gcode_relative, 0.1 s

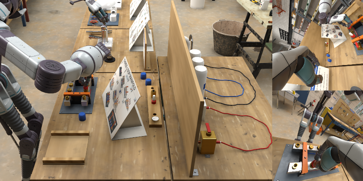R 462 -74 133, 1 0 -100, -87 50 0, 4, tips 22 45 154, 30 69 154, 5 70 155. L 546 367 340, 45 13 -89, -54 83 -15, 36, tips 21 -30 153, 30 -86 154, 6 -86 154. Base. Camera 732 -1712 1185, 2 83 -56, 100 -2 1

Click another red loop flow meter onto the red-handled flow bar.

T1 G91 G1 X-1.0 Y0.2 Z0.2 A-0.1 B-0.3 C-5.5 S0.0
T2 G91 G1 X0.0 Y0.0 Z0.0 A0.0 B0.0 C0.0 S36.2
